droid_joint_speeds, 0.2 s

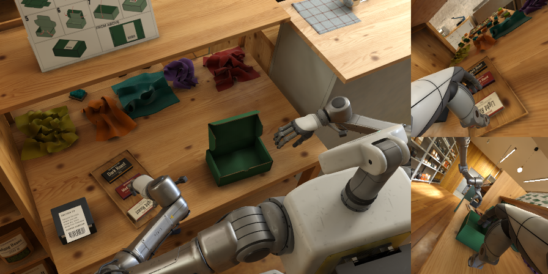R joints 32 53 -57 85 -42 53 79, 518 -141 97, -2 50 -87, -4 87 50, 79, tips 11 3 134, 25 98 135, 7 99 136, -12 99 131. L joints -2 65 -36 129 9 -75 87, 460 413 68, 0 0 -100, -88 -48 0, 63, tips 12 -11 134, 24 -91 135, 6 -91 135, -11 -91 131. Torso joints 804. Base. Camera -277 500 1433, 55 -21 -81, -29 -95 5

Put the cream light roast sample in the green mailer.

[0.00, 0.00, 0.00, 0.00, 0.00, 0.00, 0.00, 0.23, 0.000, 0.000, 0.000, 0.000, 0.000, 0.000, 0.000, 0.000, 0.000, 0.000, 0.000, 0.000, -0.01, -0.28, -0.14, -0.37, -0.25, 0.17, -0.01, 0.39, 0.000, 0.000, 0.000, 0.000, 0.000, 0.000, 0.000, 0.000, 0.000, 0.000, 0.000, 0.000, 0.000, 0.000, 0.000, 0.00]
